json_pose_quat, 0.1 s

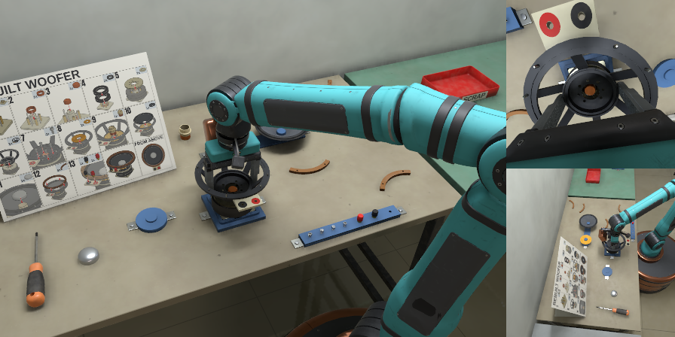R 404 268 85, 0 0 -100, -14 99 0, 95. Camera -450 467 901, 72 -21 -66, -25 -97 3
{"arm": {"position": [0.404, 0.268, 0.085], "rotation": [0.000, -0.068, 0.998, 0.002], "gripper": 0.095}}

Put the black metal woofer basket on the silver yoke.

{"arm": {"position": [0.404, 0.267, 0.083], "rotation": [0.000, -0.072, 0.997, 0.001], "gripper": 0.085}}
